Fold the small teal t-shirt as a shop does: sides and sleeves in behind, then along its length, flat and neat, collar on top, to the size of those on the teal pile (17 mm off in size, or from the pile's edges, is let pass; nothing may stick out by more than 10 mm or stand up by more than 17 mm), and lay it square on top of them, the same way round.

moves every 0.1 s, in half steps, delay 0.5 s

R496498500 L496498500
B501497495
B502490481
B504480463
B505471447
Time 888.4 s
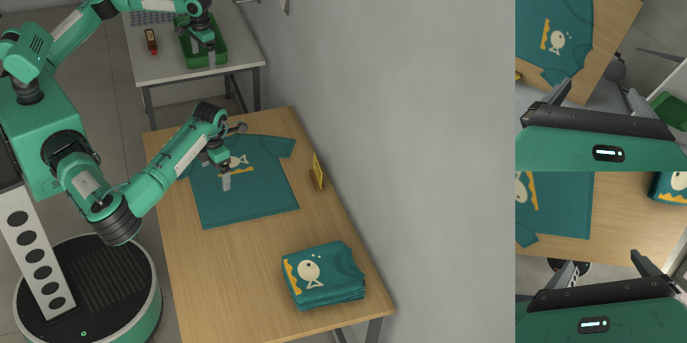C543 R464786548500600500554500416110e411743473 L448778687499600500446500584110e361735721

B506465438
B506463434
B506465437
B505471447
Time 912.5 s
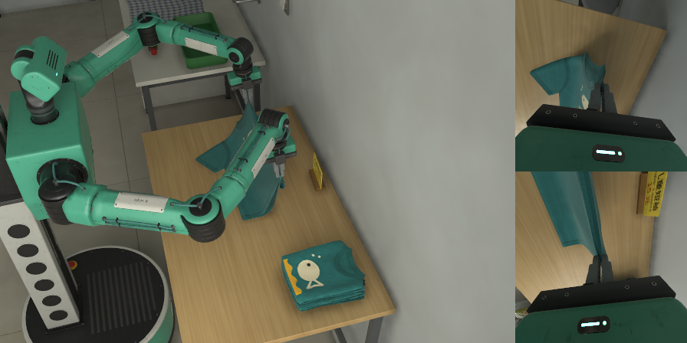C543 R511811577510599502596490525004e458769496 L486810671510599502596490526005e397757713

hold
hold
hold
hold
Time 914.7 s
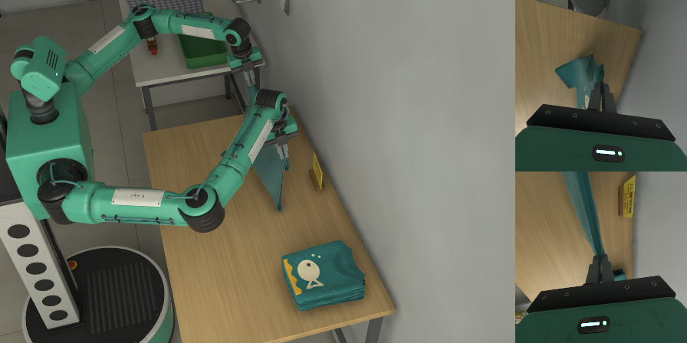C543 R515793578519598505595480525004e458762498 L490792673519598505595480525005e396750711

R527454507504500486500e500484518 L527454507504500486500
R529458508504500486500e500484520 L529456508504500486500
R531460508504500486500 L531460510504500486500
R531466508503500488500 L531466510503500488500
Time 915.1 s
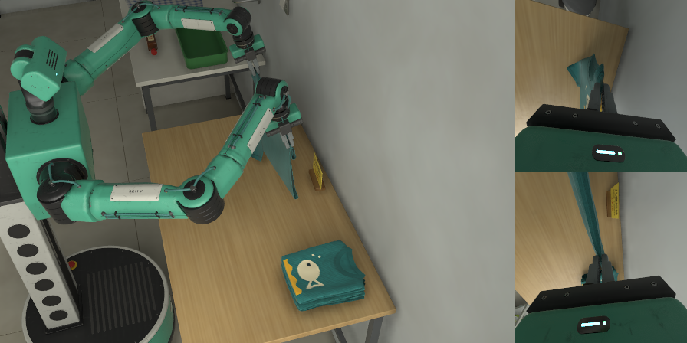C543 R520782580526596506593473525004e457756501 L495781674526596507593474525005e397745708

R527472507503500488500 L527472507503500490500
R523478507501500490500 L522478505503500490500
R518480504501500492500 L516482504503500492500
L508488503
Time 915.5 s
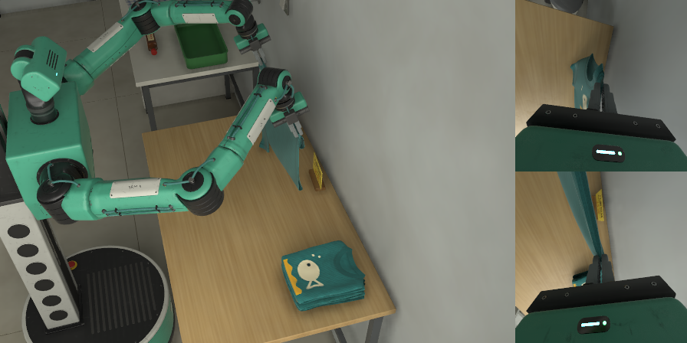C543 R527773581535593509590464524004e457752504 L502772676534593509590464524005e398742705

R500494500 L502494500500500498500
hold
hold
hold
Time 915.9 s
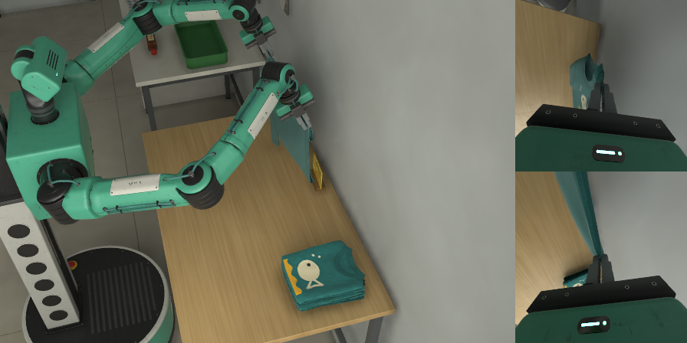C543 R533769583540591510588458523004e457750507 L507768677540591511588458523005e400741703

hold
hold
L496498500
hold
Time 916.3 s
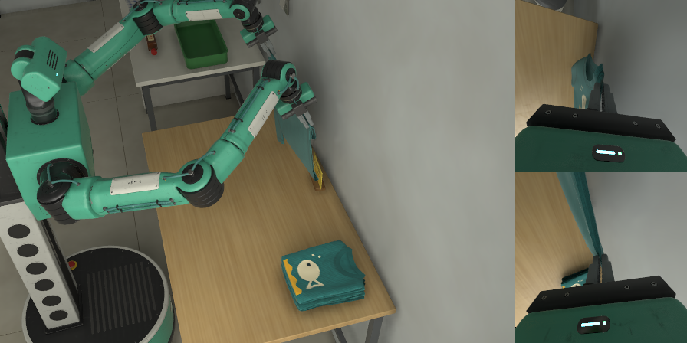C543 R533768583541591510588458523004e457750507 L508767677541591511588458523005e400741703

hold
L498498500
hold
hold
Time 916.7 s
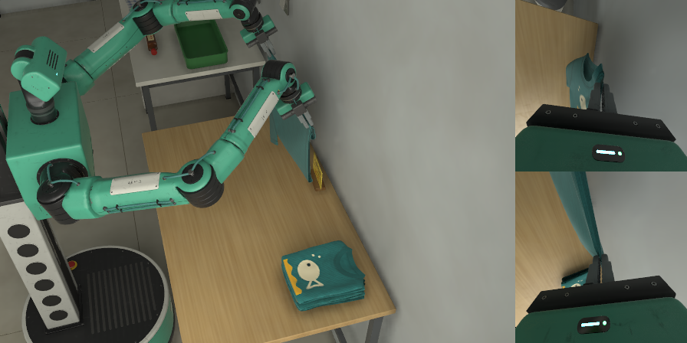C543 R533769583541591510588458523004e457750507 L508767677541591511588458523005e400741703

hold
hold
hold
hold
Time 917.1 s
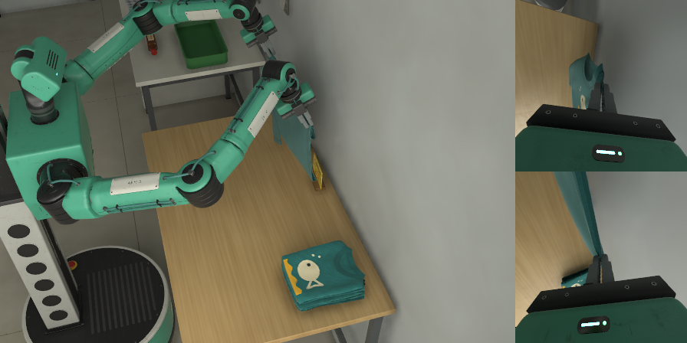C543 R533769583541591510588458523004e457750507 L508767677541591511588458523005e400741703

hold
hold
hold
hold
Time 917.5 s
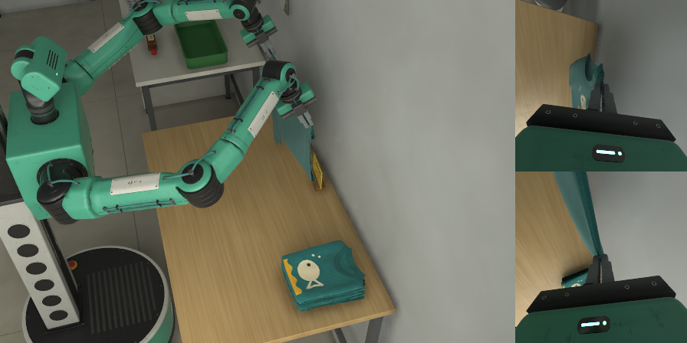C543 R533769583541591510588458523004e457750507 L508767677541591511588458523005e400741703

Le502496496
R498500500 L496500500
Re504496502 Le504494499
Re504492500 Le506492501
Re504488499 Le506488503
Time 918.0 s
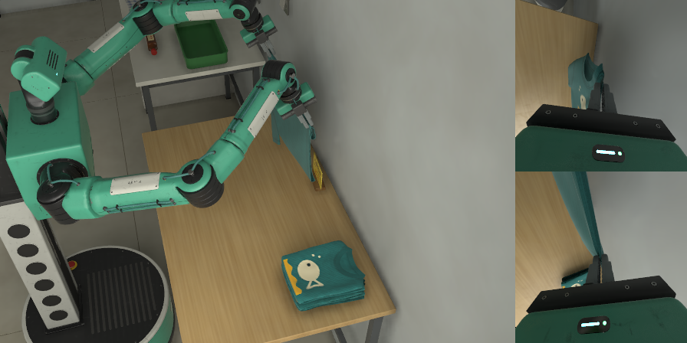C543 R533769583541591510588458523004e457750507 L508767677541591511588458523005e400741703

Re504488497 Le506488503
R498500498e504486497 Le506486503
Re504484497 Le505482505
Re504484497 Le505480505
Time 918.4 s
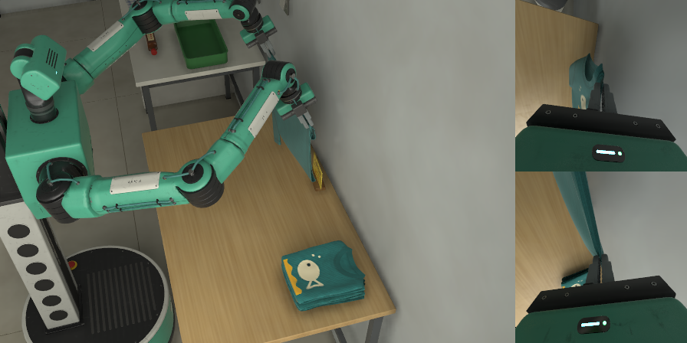C543 R533769583541591510588458523004e457749506 L508767677541591511588458523005e399739704

Re504482497 Le505480505
Re504482499 L498500500e505480505
Re504480499 Le506478503
Re504482499 Le506480503
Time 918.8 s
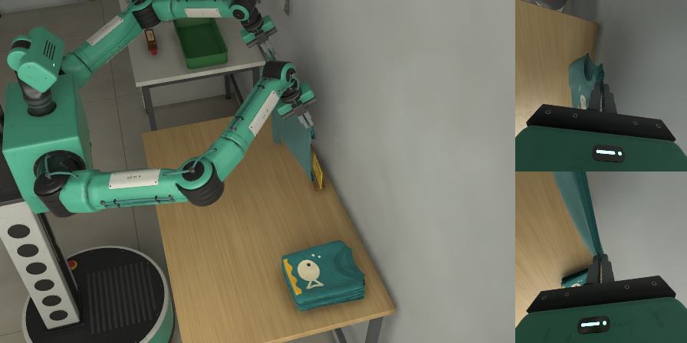C543 R533769583541591510588458523004e458745504 L508768677541591511588458523005e399736706

Re504482499 Le506480503
Re504480500 Le506478503
R498498500e504478500 Le506478503
Re502480500 L496498500e506482501
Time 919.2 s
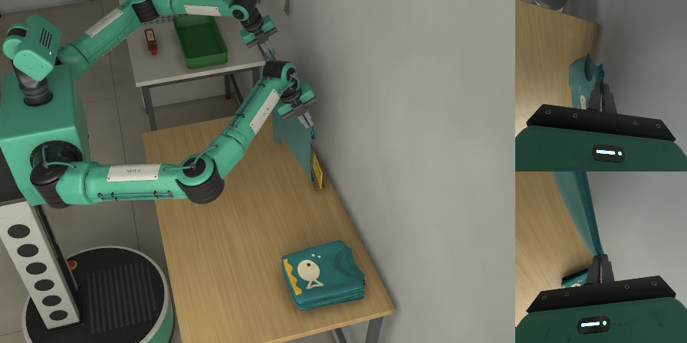C543 R533769583541591510587458523004e458741502 L508768677541591511588458523005e399730707

Re502484502 Le506484499
Re502488502 Le506488497
R496494500e501490504 Le506490497
Re503494504 Le506494497
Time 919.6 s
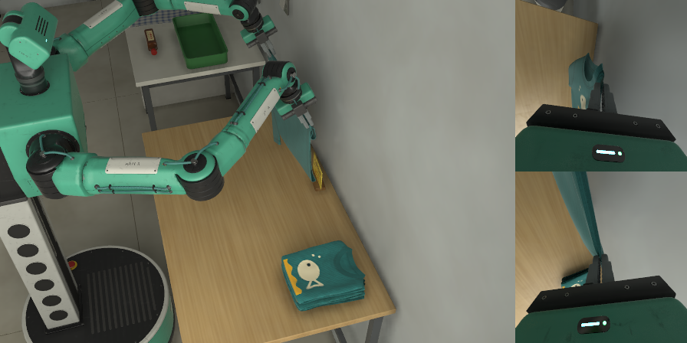C543 R533769583541591510587458524004e459736501 L508768677541591511588458523005e399725709

hold
hold
R498498498
L498494500
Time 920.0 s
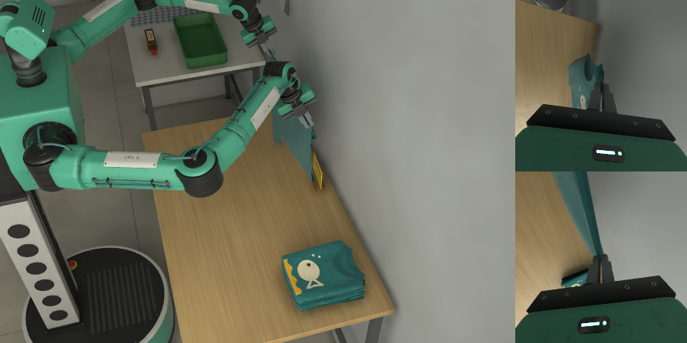C543 R533769583541591510588458523004e459733500 L508768677541591511588458523005e399722710

hold
hold
hold
hold
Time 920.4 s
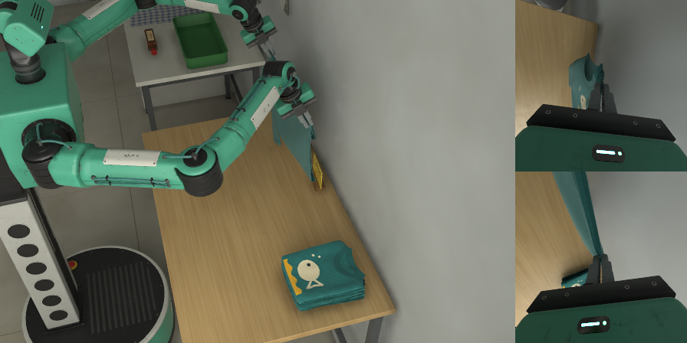C543 R533769583541591510587458524004e459732500 L508768677541591511588458523005e399721710

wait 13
R494506499 L494506497
R490516499 L491516495500500498500
R486520496502500498500 L487522494
R482520496 L484520496502500498500
R479518493502500498500 L481520494502500498500
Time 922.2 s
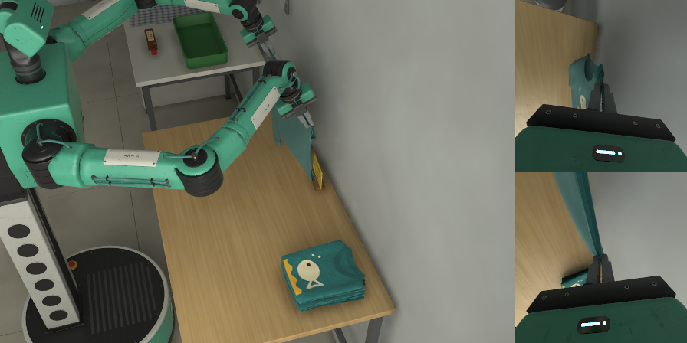C543 R533769583541591510587458524004e459732500 L508767677541591511588458523005e399721710

R475516493500500496500 L477516493500500496500
R469514490 L469514492
R463512489500500498500 L461512491500500496500
R457512489500500496500e493504473 L457512489e482502518
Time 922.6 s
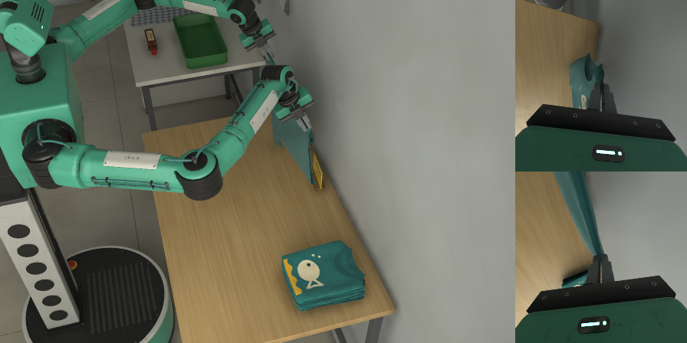C543 R531773582542590511587457523004e458735497 L506772676542590511587457523005e398723712

R453512488e492504471 L453514486500500496500e480498518
R453516488502500496500e491510473 L453514486500500496500
R455522486502500496500e490514471 L453520488500500496500
R455526488500500496500 L455526486500500496500
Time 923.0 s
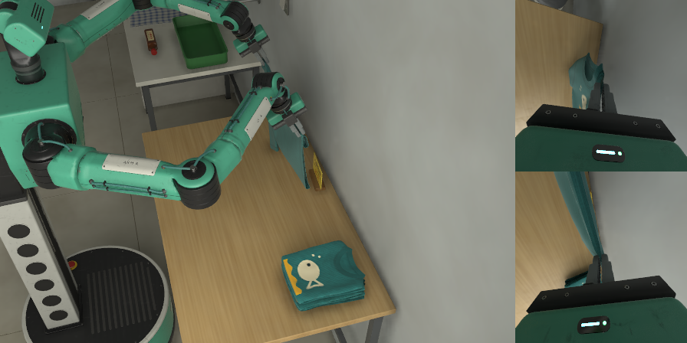C543 R525776581543589512586455523004e457737492 L500775675544589512586455523005e394724715

R453530486500500496500 L453532488502500496500
R451532488500500496500 L453532488502500496500
R451536486501500494500 L451534488500500496500
R451536488501500494500 L451536486501500494500
